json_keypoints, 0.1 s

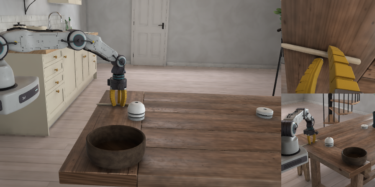R 505 372 11, 0 0 -100, 87 50 0, 29. Camera 662 -982 490, -3 96 -29, 100 4 3
{"arm": {"points": [504.4, 371.7, 130.8, 483.5, 359.4, 10.8, 525.7, 383.8, 10.8]}}

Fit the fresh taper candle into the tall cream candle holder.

{"arm": {"points": [504.6, 372.1, 125.2, 484.4, 360.2, 5.2, 525.5, 383.9, 5.3]}}
